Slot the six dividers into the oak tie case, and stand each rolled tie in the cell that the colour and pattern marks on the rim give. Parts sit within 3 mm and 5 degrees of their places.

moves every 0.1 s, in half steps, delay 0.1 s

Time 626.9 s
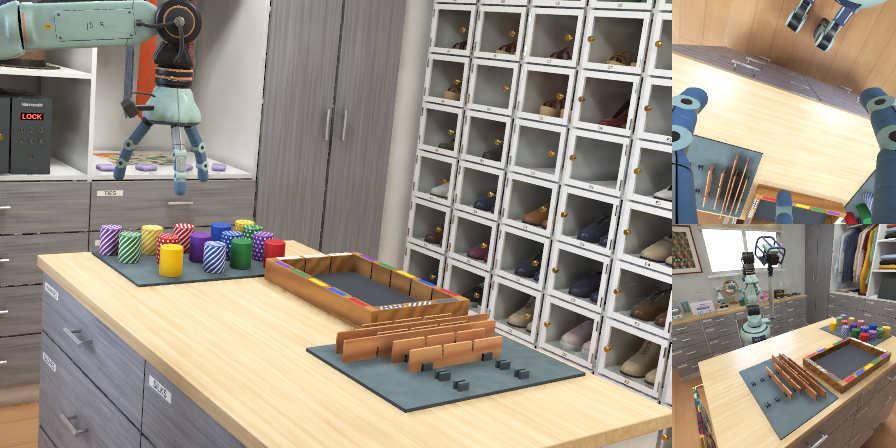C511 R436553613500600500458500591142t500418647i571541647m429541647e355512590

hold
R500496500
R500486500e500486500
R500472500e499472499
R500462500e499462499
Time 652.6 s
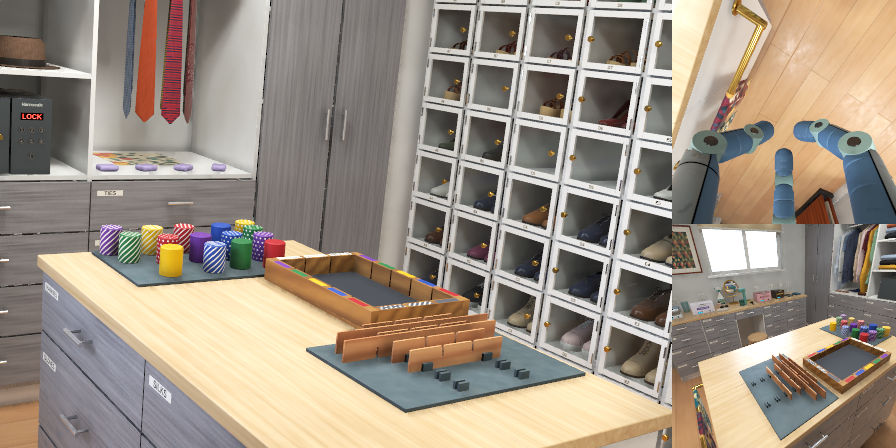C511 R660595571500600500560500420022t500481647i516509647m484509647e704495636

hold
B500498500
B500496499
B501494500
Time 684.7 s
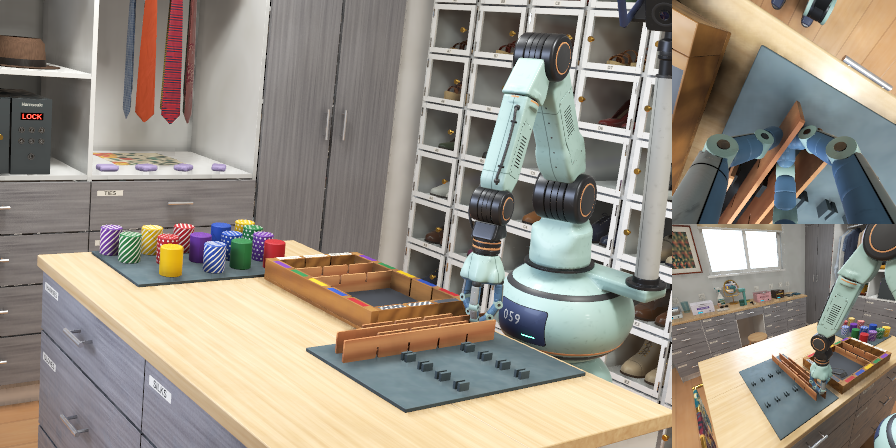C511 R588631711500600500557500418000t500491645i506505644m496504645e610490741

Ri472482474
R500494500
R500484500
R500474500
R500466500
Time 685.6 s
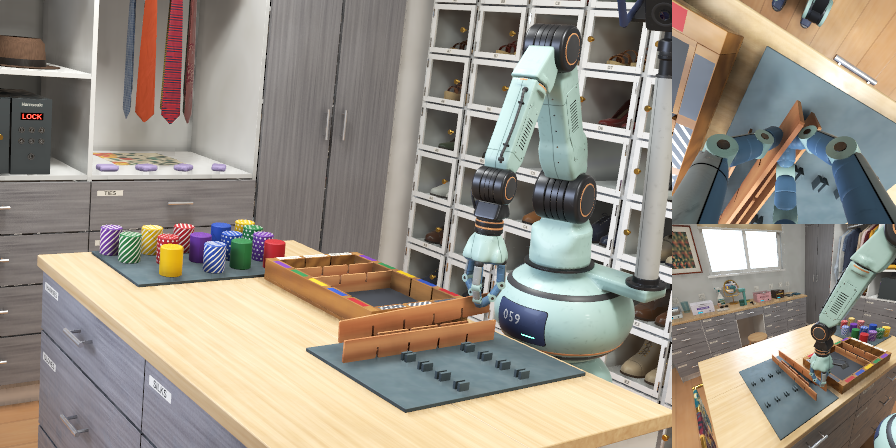C511 R588618711500600500557500418000t500491645i506505644m496504645e617484751

R500460500
R499484499
hold
hold
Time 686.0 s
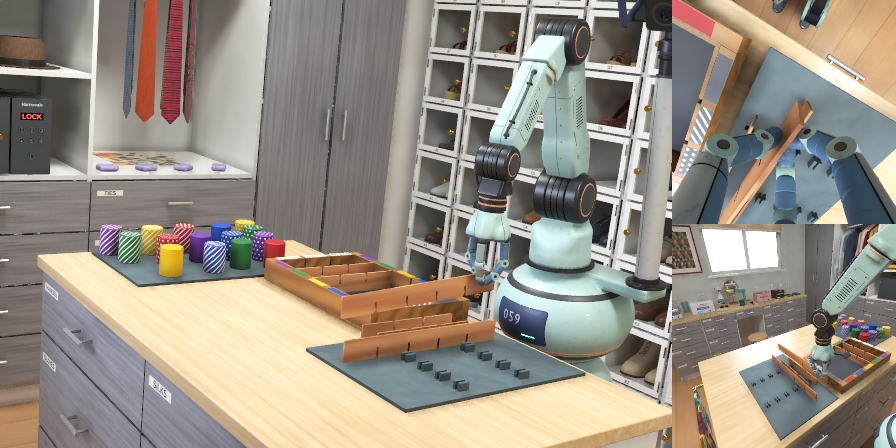C511 R588608711500600500557500418000t500491645i506505644m496504645e622481757

hold
R515502481499500501500
R528504458499500504500
R540506439499498507500
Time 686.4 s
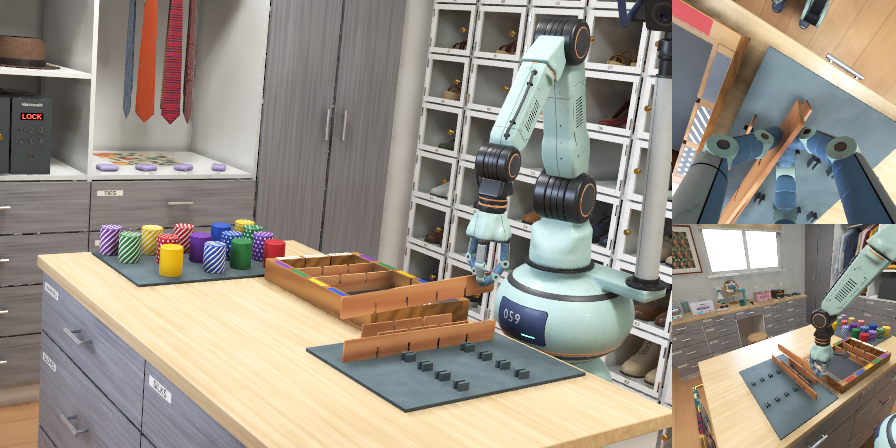C511 R589608709500600500557500418000t500491645i506505644m496504645e622481756

R548508427496498507500
R547510429496500504500
R541516440496500504500
R527530462
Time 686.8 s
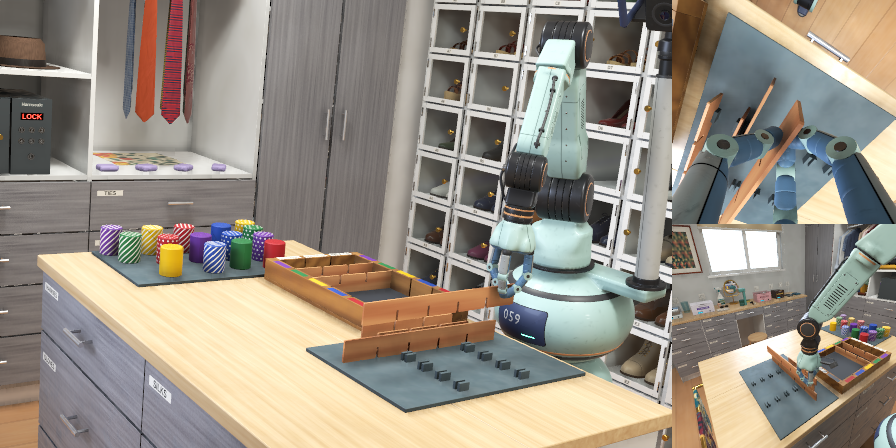C511 R598610694495600498558502418000t500491645i506505644m496505645e623483749

R512544484499500501500
R501548496
R500548500
R501546501
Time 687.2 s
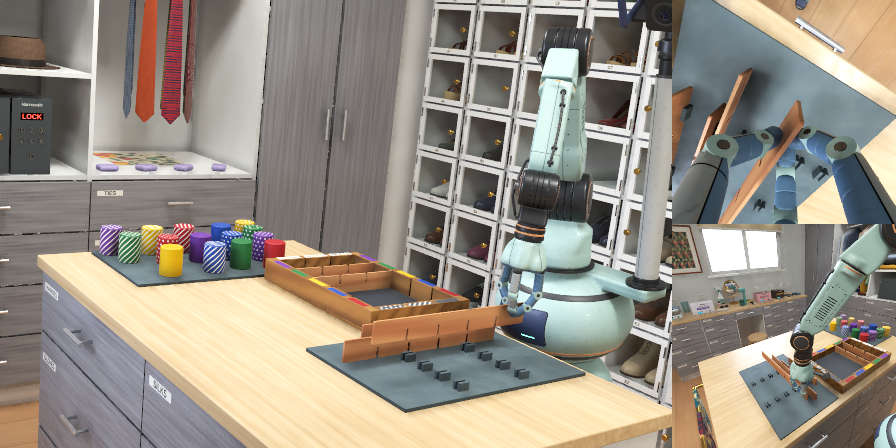C511 R602619689493600498558502418000t500491645i506504644m496505645e622487740

R501538501
R500520500
hold
R499500501
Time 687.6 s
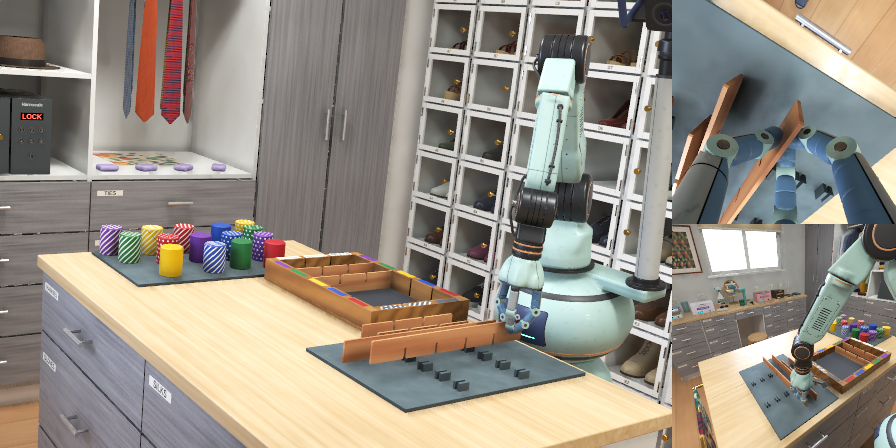C511 R602626689494600498558502418000t500491645i506505644m496505645e620490734

hold
R500500500
hold
R500508500
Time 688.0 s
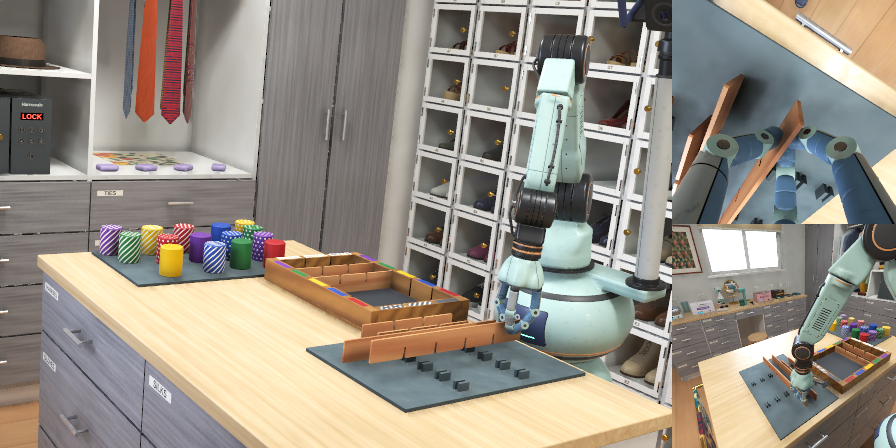C511 R602626689494600497558502418000t500491645i506504644m496505645e620490734

R500520500
R500524500500502500500
R499520499
R500516500
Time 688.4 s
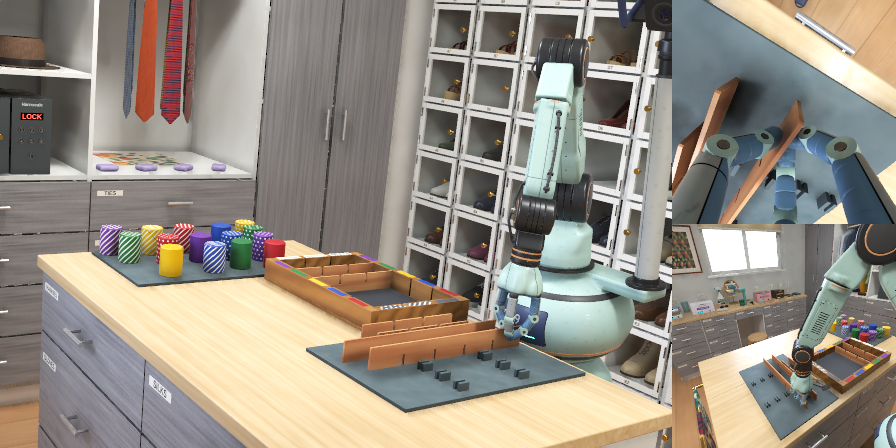C511 R602630689494600498557502418000t500491645i506505644m496505645e619492732

R500512500
R500508500
R500508500
Rt500514492i484490489m516489488
Rt500500501i499500500m501500500
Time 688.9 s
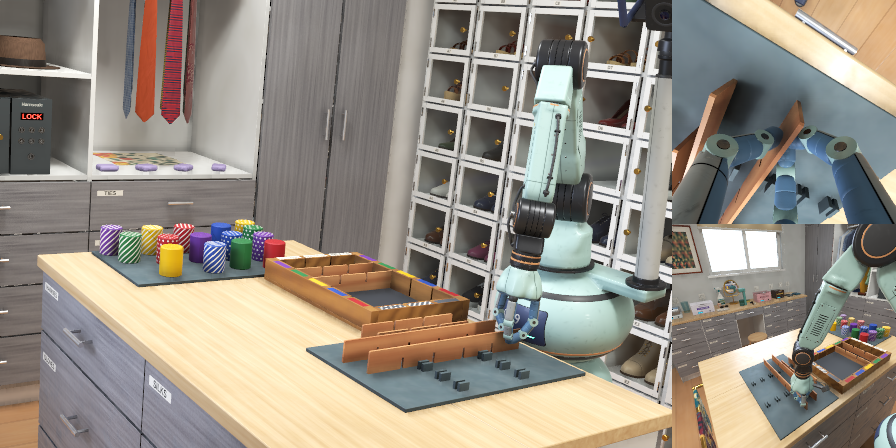C511 R602632689493600497557501418000t500491645i506505644m496505645e618493730

Rt500498500i502501500m498501500
Rt500496500i503502500m497502500
Rt500491499i508504500m490505500
Rt500489500i509504501m490504501
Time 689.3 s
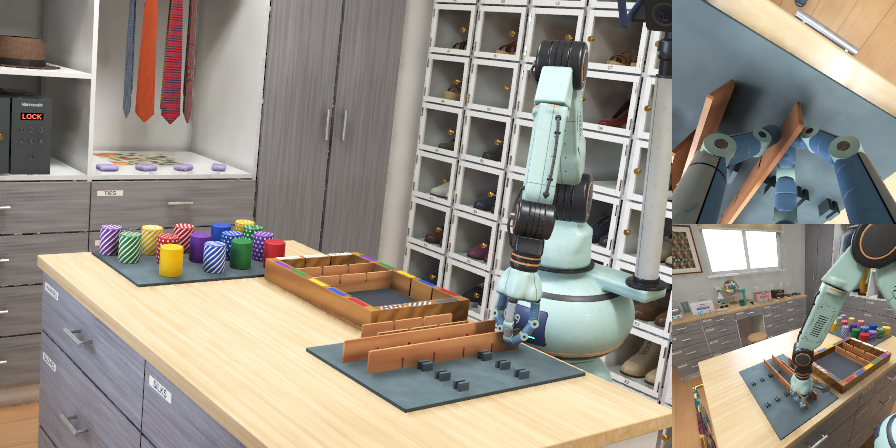C511 R602633689493600497557502418005t500488646i508506645m493506646e618494730

Rt500493501m491503501
Rt500498501i505502502
Ri503501501m497501500
hold
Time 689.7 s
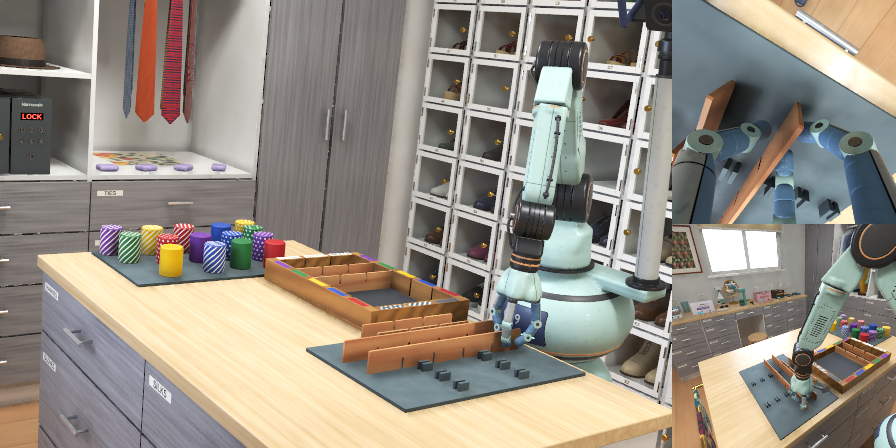C511 R602633689493600497557502418024t500478647i516510646m484510646e618494730

hold
R500472500t500503499i497498499m503498499
R497442500t500507497i490494496m509494496
R483424501t500504499i495497498m504498499
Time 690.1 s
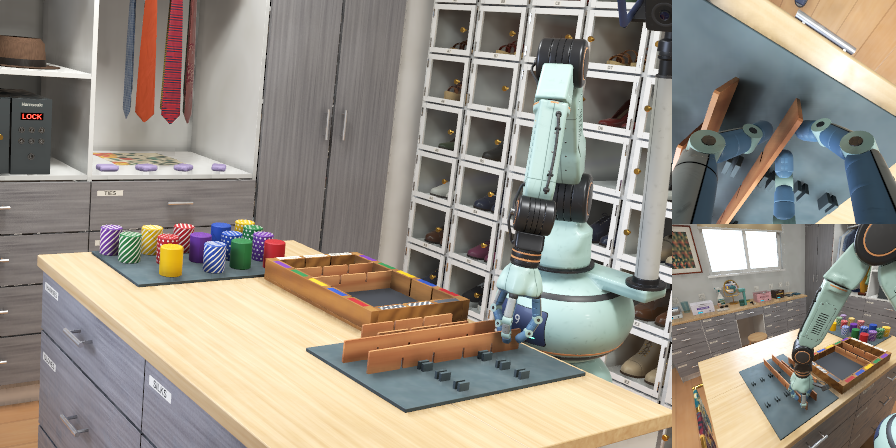C511 R602628689493600497557502418023t500481646i517510646m483510646e618492732

R460424502501500499500t500507497i491495495m509495496
R428454501501500496500t500497502i505503502m496502502
R401484501501498496500
R390500502503498497500
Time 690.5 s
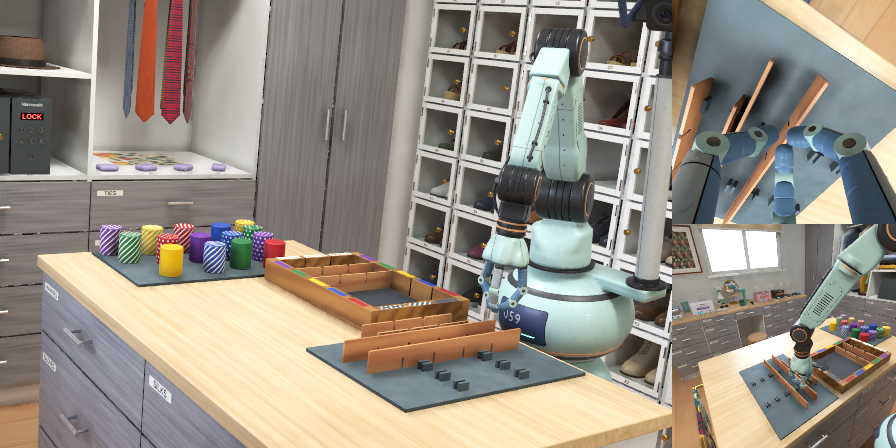C511 R590616689495600497557500418012t500485645i512507644m488507644e619487741

R391502503503500497500
R391500503503500497500
R391502503m499501501
R400510503501498499500
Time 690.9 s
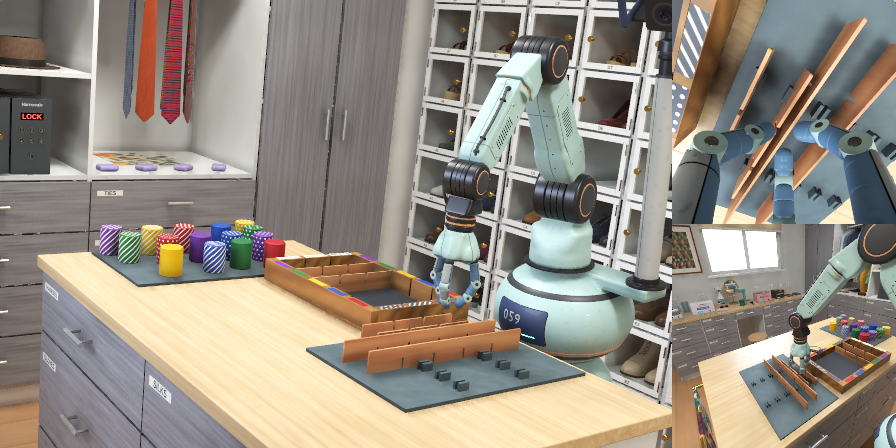C511 R566616690499600499558500418021t500481647i516510646m484509646e608492739

R417520502
R449532502500500500500
R477538501
R494524500
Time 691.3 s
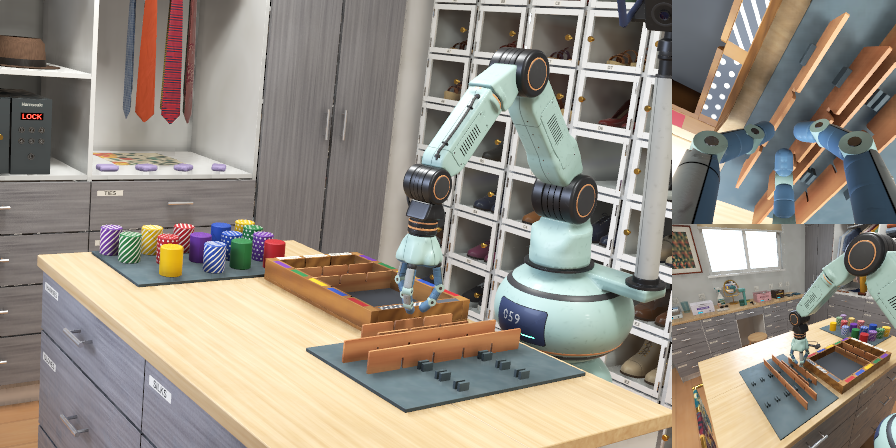C511 R551621691500600500559500419022t500481647i516510646m483510647e597500736

R500508500
hold
hold
R500510503
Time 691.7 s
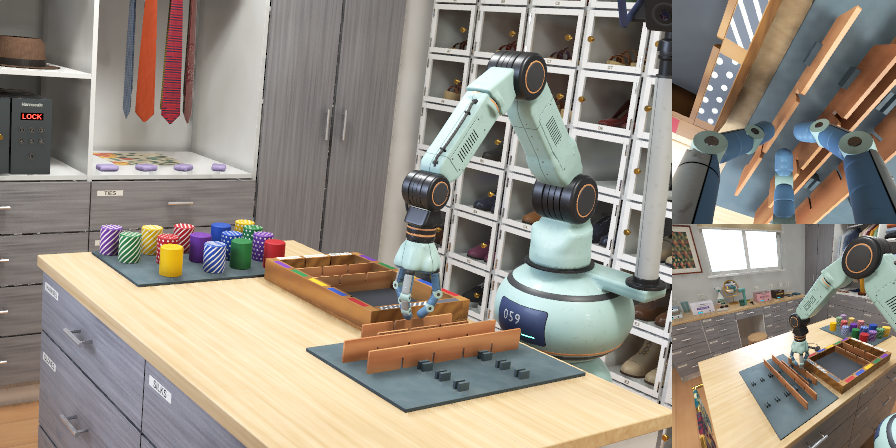C511 R550623691500600500558500419022t500481647i516510646m483510647e596501735

R499520504
R499526504
R500526500
R500524500
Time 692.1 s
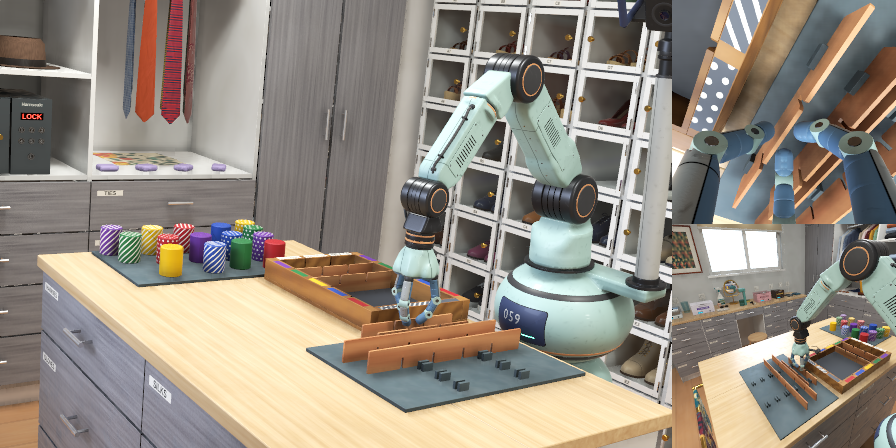C511 R550628691500600500558500419022t500481647i516510646m483510647e594503734

R500522500
hold
R500504500
Rt500505500i496498501m505497500
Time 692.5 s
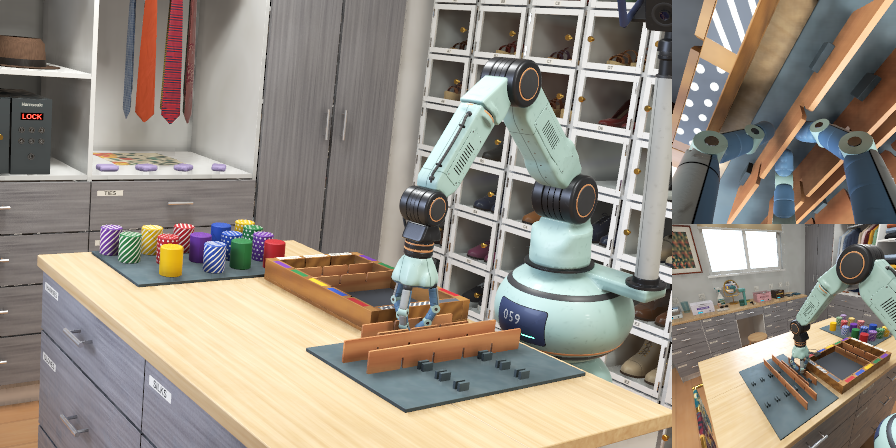C511 R550631691500600500558500419022t500481647i516510646m483510647e593505732

hold
Rt500506500i496497500m505497500
Rt500506500i495497500m505497500
Rt500505500i495497500m505497500
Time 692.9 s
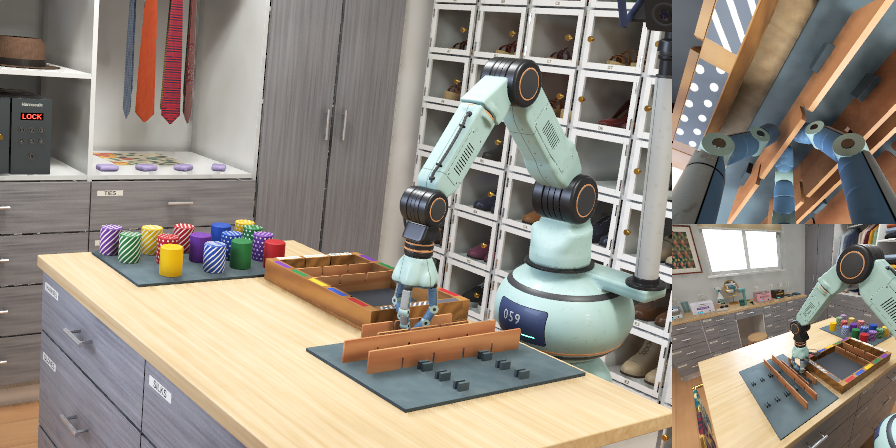C511 R550631691500600500558500419012t500487647i513507647m488507647e593505732

Ri495497500m505497500
Rt500500499i494496499m501499499
Ri494496499
Rt500513494i487492491m514491491
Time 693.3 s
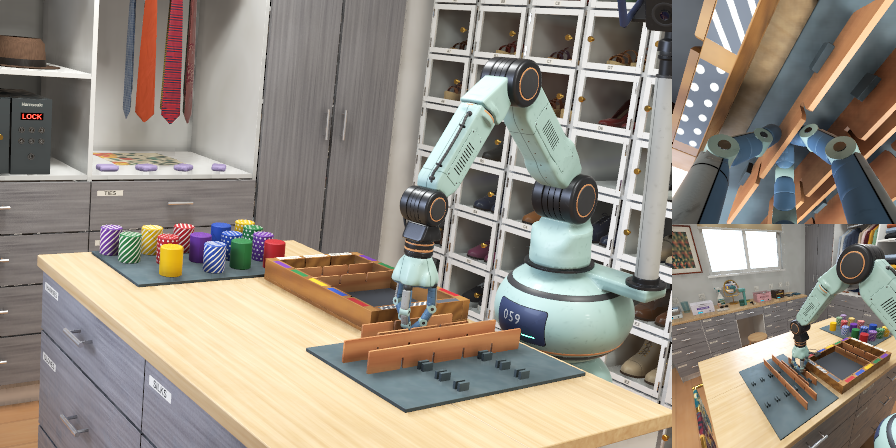C511 R550631691500600500558500419005t500488647i508505648m491506647e593505732

Rt500523487i476485480m526484481
Rt500530480i469481469m533480470
hold
hold
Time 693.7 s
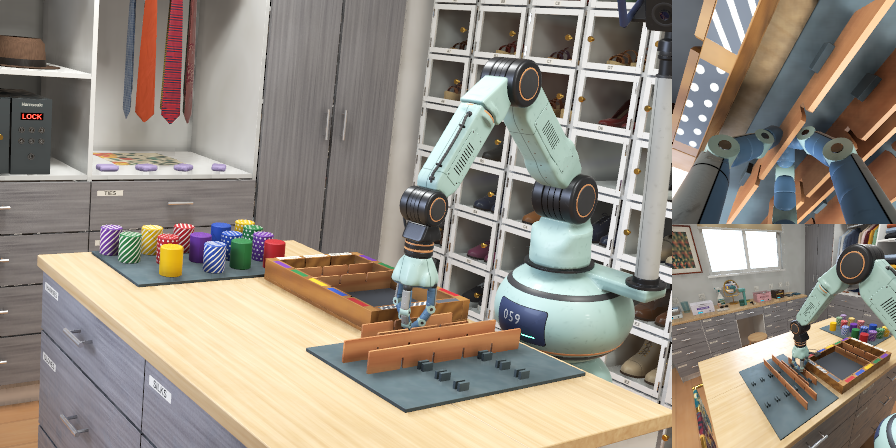C511 R550631691500600500558500419000t500491646i505504646m495504645e593505732

R500490500t500528481
R500478500
R500468500
R500462500
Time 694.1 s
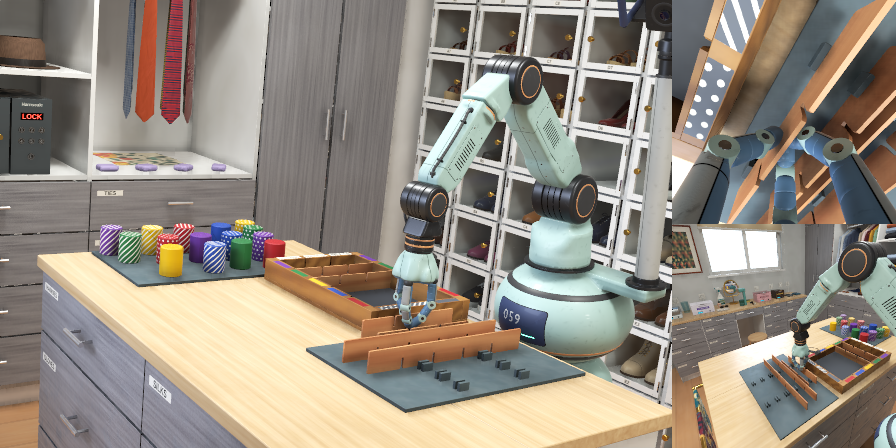C511 R550628691499600500558500419000t500491646i505504646m495505645e594504733

R497442506
R494428519501500499500
R485448552
R478480583501500499500
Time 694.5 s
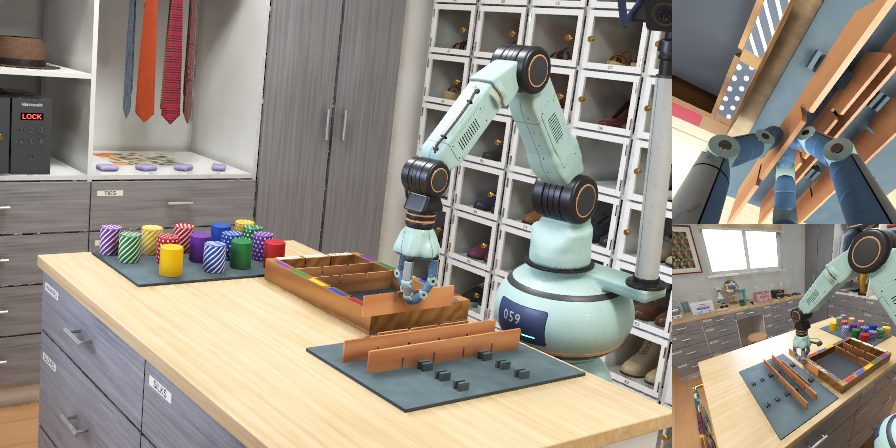C511 R549615694500600500558500419000t500491646i505505646m495505645e598498738

R471496599
R471500599501500499500
R471500599503500497500
R473500597
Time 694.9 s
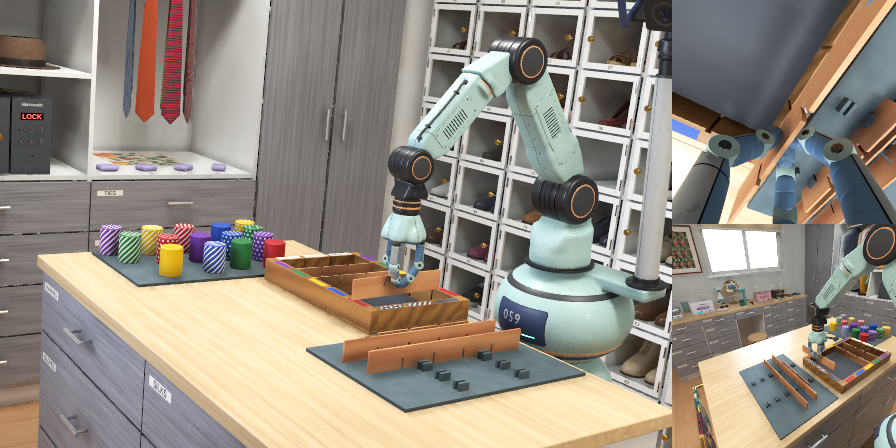C511 R543614716501600500558500419000t500491646i505505646m495505645e597493748

R473500600501500499500
R472500602501500499500
R471500599
R474500590504500498500
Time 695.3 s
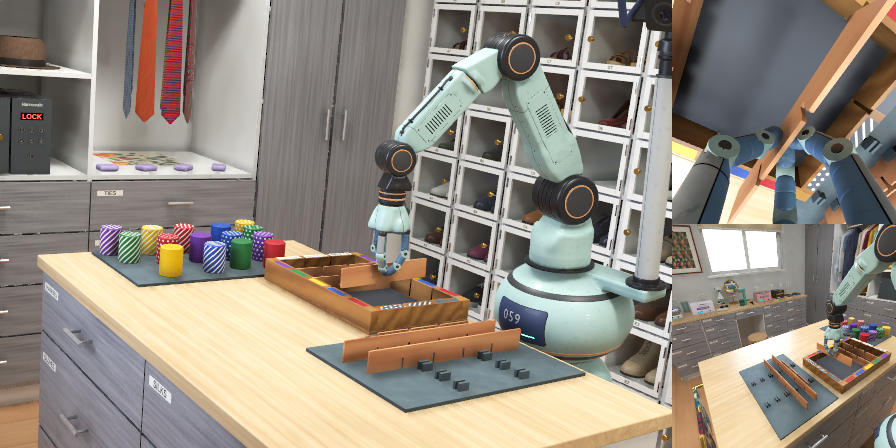C511 R537614738503600501558499419000t500491646i505505646m495505645e595492757

R480504569
R488508546
R494506521
hold
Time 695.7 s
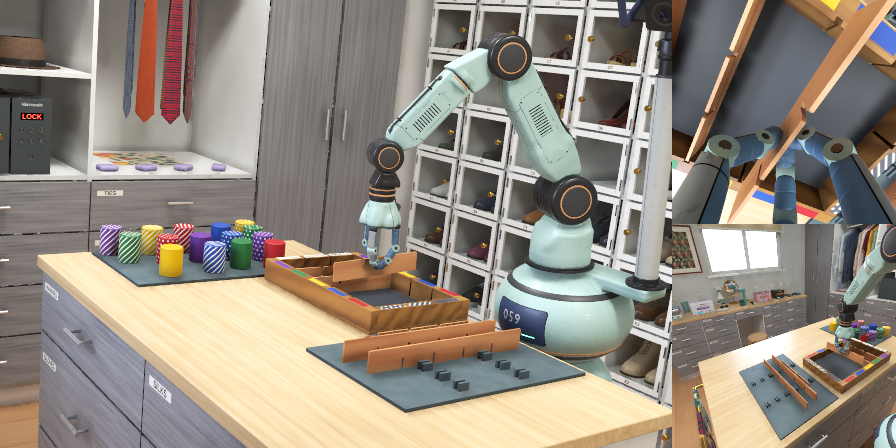C511 R533615752503600502558500419000t500491646i505505646m495505645e592492763

hold
hold
R500504500501500501500
R500508500500500503500
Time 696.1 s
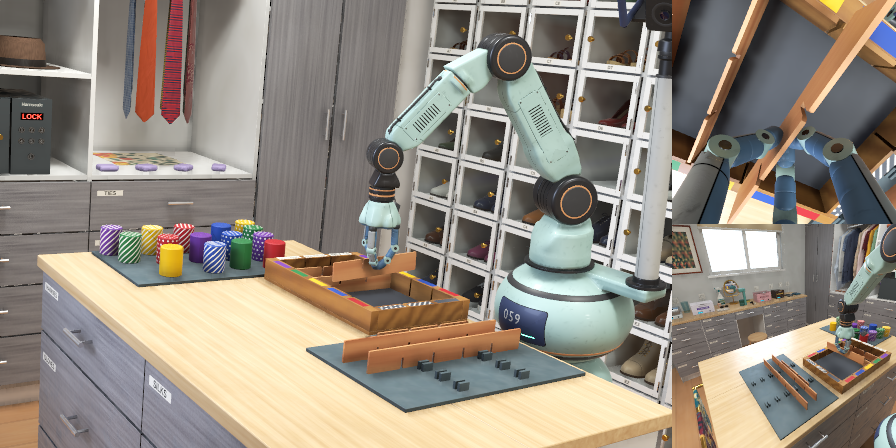C511 R533615752503600502558500419000t500491646i505505646m495505645e592492763

R501508499500500503500
R500508500500500503500
R500510500
R501510501
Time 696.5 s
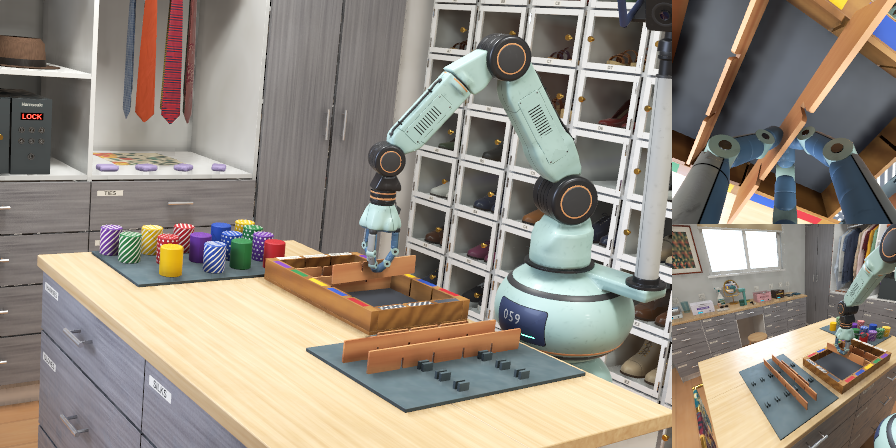C511 R533617752501600503558502419000t500491646i505505646m495505645e592492762

R500508500
R500508500
R497506497
R496506496
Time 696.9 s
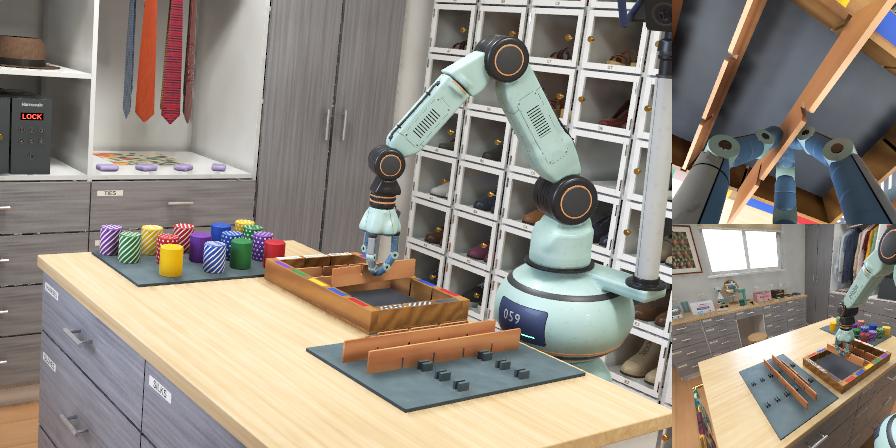C511 R533619752501600503558502419000t500491646i505505646m495505645e591493762

R497506497
R500506500500500503500
R500508500499500504500
R500510500497500503500
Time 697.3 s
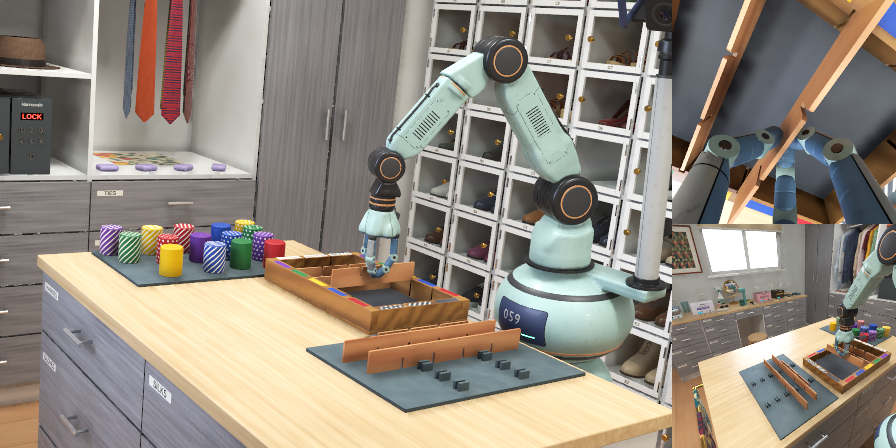C511 R533620752500600503558502419000t500491646i505505646m495505645e590494762

R500516500497500503500
R501522501497500503500
R500528500
R500530500
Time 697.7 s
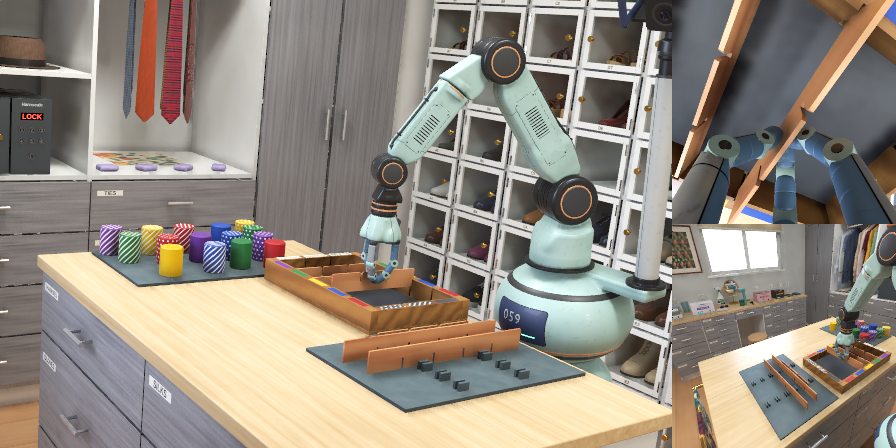C511 R533624752498600501558502419000t500491646i505505646m495505645e589495762

R500528500
R500522500
R500516500
R500510500t500522487i476485480m524485480
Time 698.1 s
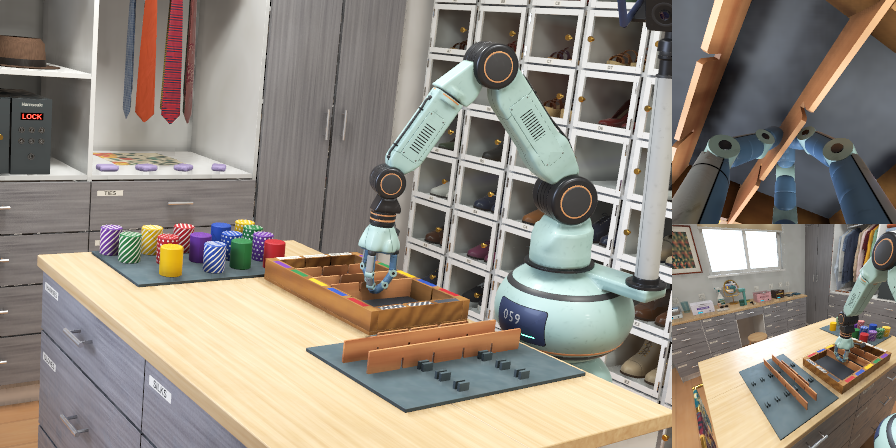C511 R533630752498600501558502419000t500491646i505505646m495505645e585498761

Rt500508496i491494494m509494494
Rt500499500i501500500m499500500
Rt500497500i503501500m498501500
Rt500495500i504502500m496502500
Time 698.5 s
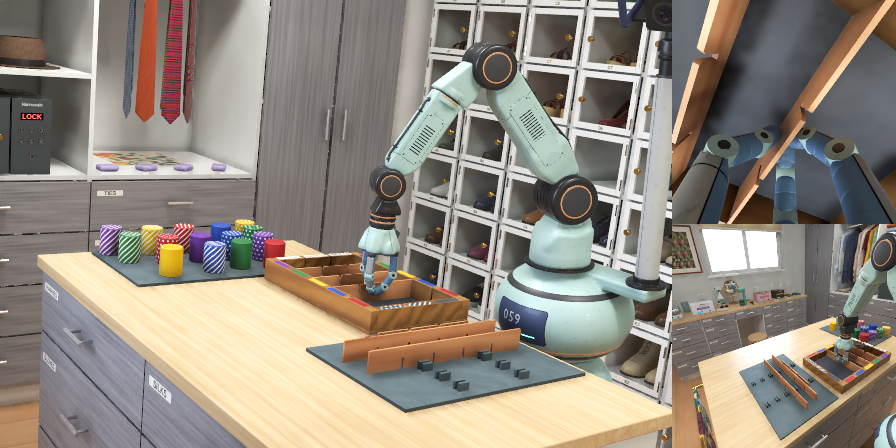C511 R533631752498600501558502419003t500489647i506506647m494506646e585498761

Rt500491499i509504500m492504500
Rt500491499m492503500
Rt500496500m493502501
Rm496501501
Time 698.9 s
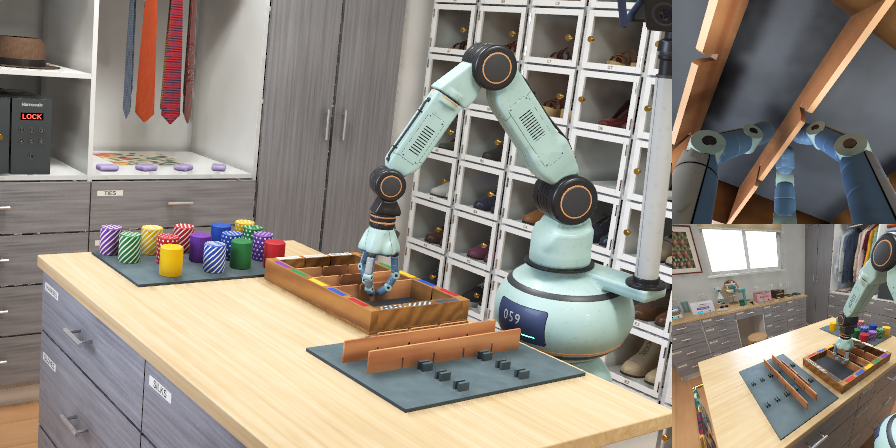C511 R533631752498600501558502419019t500480646i514509646m487509646e584498761

hold
Rt500501500i501500500
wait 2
R500472500
R503442497
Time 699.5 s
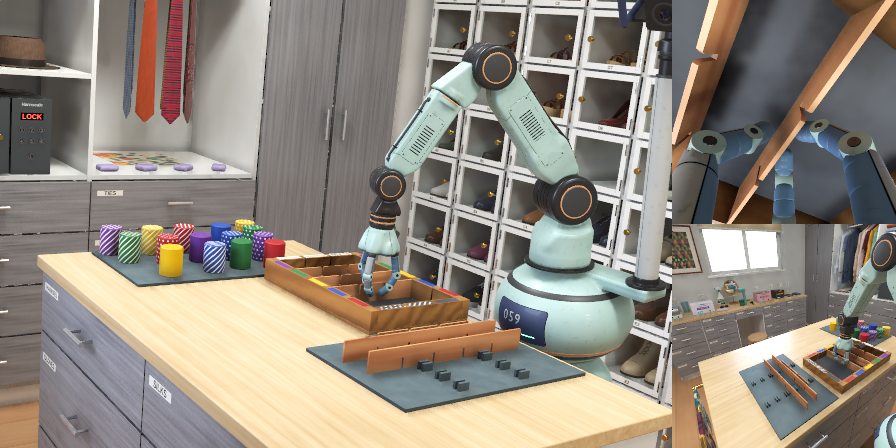C511 R533630752498600501558502419022t500481646i516510647m484509647e585498761

R518430484
R534434466
R553458445
R569486431
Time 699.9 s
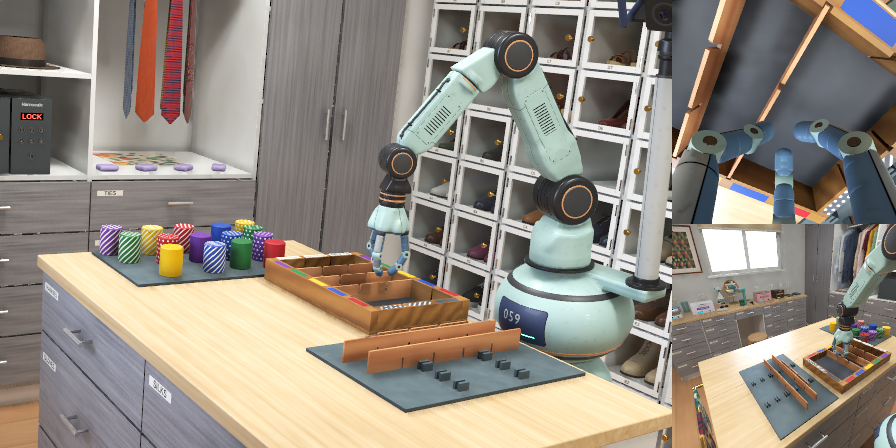C511 R538616747497600501558502419022t500481646i516510647m484509647e595491762

R576498423
R578500422500500497500
R579502423
R576500423
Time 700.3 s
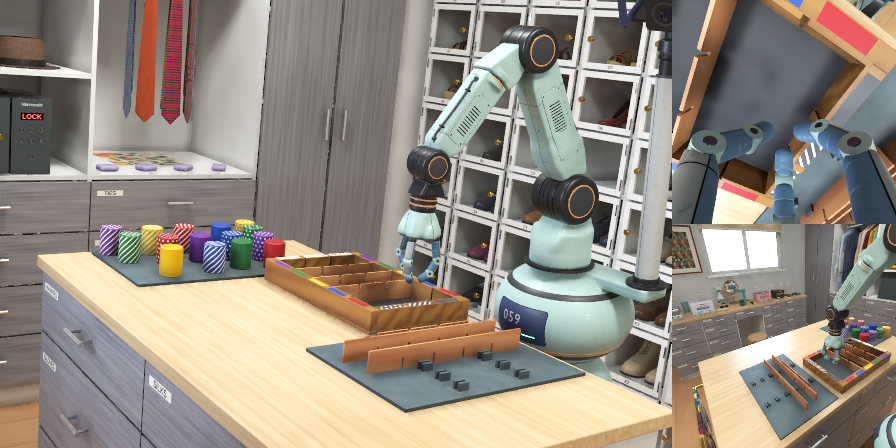C511 R555615730498600501558502419022t500481646i516510647m484509647e605487757

R578500422
R578500422497500497500
R578500425
R575502425
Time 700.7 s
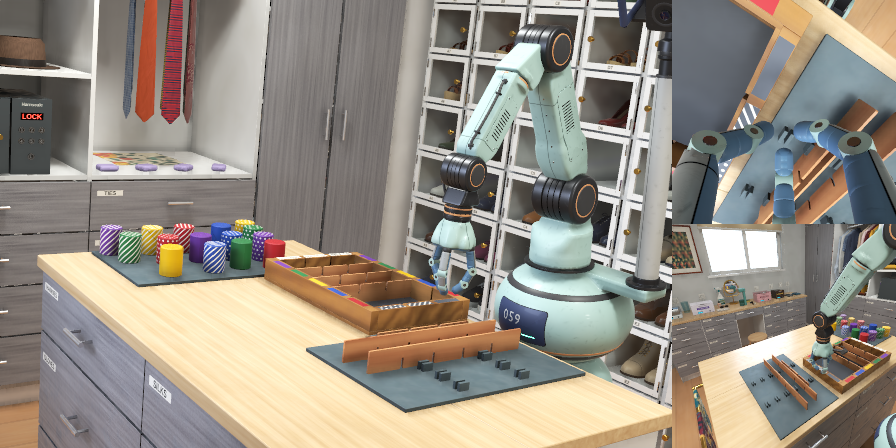C511 R572615713498600501558501419022t500481646i516510647m484509647e611486751

R569510431
R558520440
R535532462
R514538485
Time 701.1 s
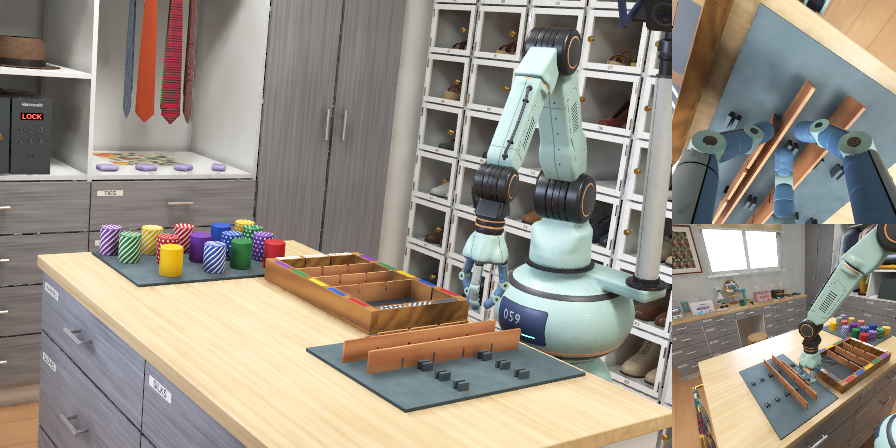C511 R586618699499600500558501419022t500481646i516510647m484509647e615487745

R504524496
R500508500499500499500
hold
hold
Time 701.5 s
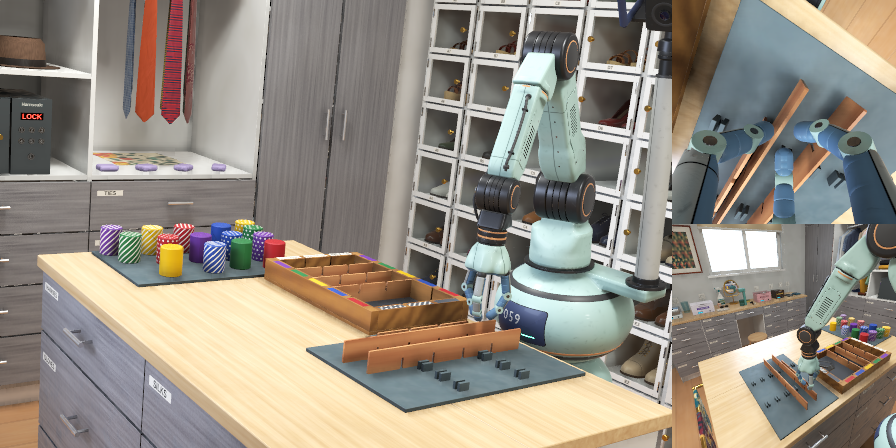C511 R587623698499600500558500419022t500481646i516510647m484509647e614489740

R500510500
R501520501
R500522503
R499520501
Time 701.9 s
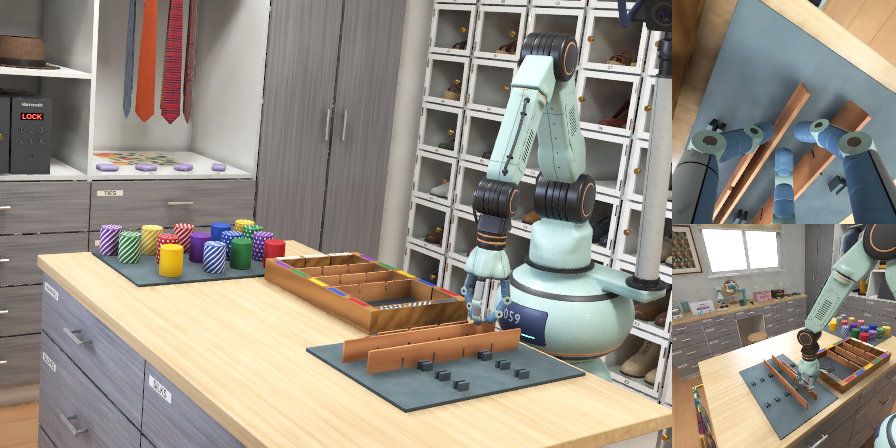C511 R587625698500600500558500419022t500481646i516510647m484509647e613490739

R500520500
R499518499
R499510499
R500504500
